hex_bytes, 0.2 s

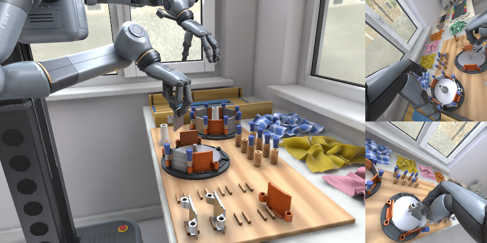R -18 201 653, 7 100 -3, 91 -7 -41, 0, tips 16 40 122, 24 53 124, 6 53 123, -14 42 56. L 51 93 923, 1 100 0, -81 1 59, 96, tips 17 13 122, 29 -106 123, 6 -107 125, -18 -107 121. Base. Camera 368, -1 34 94, 100 4 0

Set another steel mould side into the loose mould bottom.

8D16998BA7F47F1959FFF800800800800800800800800800800800800800800800800800800000800800800800800800800800800800800800800800800
